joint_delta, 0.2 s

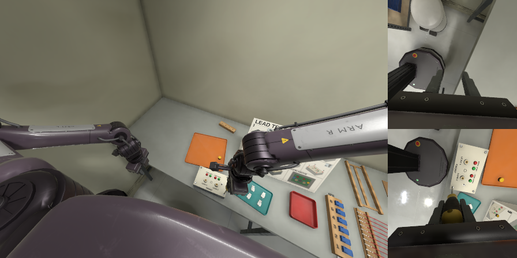R joints 120 12 -131 126 -46 6 -89, 325 -56 208, -1 1 -100, 97 26 0, 33. L joints 85 87 -122 121 -57 -18 35, 291 366 103, 0 0 -100, 99 12 0, 42. Torso joints 829. Base. Head 20 50. Camera 127 29 755, 60 22 -77, 34 -94 0

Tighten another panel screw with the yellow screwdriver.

R527474472502541509254468 L500500500499501500500500 B500500500
